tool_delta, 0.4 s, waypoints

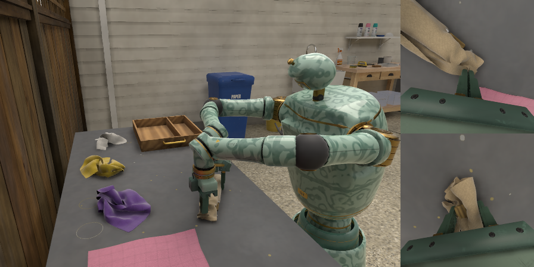R 56 544 950, 1 100 -1, 98 -2 -19, 45. L 11 525 771, 0 100 0, 32 0 -95, 2. Base. Camera 563, 0 33 94, 100 0 0

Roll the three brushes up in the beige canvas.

R500498499501500497495 L505502501500500500501 B500500500
